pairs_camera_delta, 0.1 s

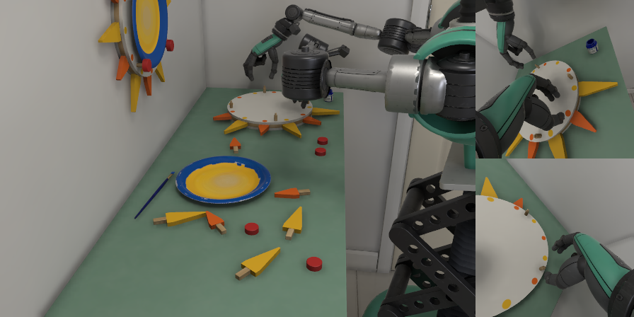R 86 -277 1654, 3 88 47, -99 8 -7, 52, tips 15 21 124, 23 87 125, 6 89 125, -10 40 66, -21 39 60. L 189 -174 1493, 2 88 48, 28 46 -84, 32, tips 15 -24 124, 24 -70 125, 6 -71 125, -10 -40 66, -21 -39 59. Base. Camera 603, -3 -89 -46

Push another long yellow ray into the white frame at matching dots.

R: position x=+0 y=+0 z=+0 rotation rx=-0.1 ry=+0.2 rz=+0.0 grip=-11 thumb thumb_x=+0 thumb_y=+1 thumb_z=+0 index index_x=+0 index_y=-11 index_z=+0 middle middle_x=+0 middle_y=-12 middle_z=+0 ring ring_x=+0 ring_y=+0 ring_z=+0 little little_x=+0 little_y=+0 little_z=+0 | L: position x=-18 y=+1 z=-11 rotation rx=-0.7 ry=-8.7 rz=-4.9 grip=+1 index index_x=+0 index_y=+0 index_z=+0 middle middle_x=+0 middle_y=+1 middle_z=+0 ring ring_x=+0 ring_y=+0 ring_z=+0 little little_x=+1 little_y=+0 little_z=-1 | base forward=+0 left=+0 turn_left=+0.0
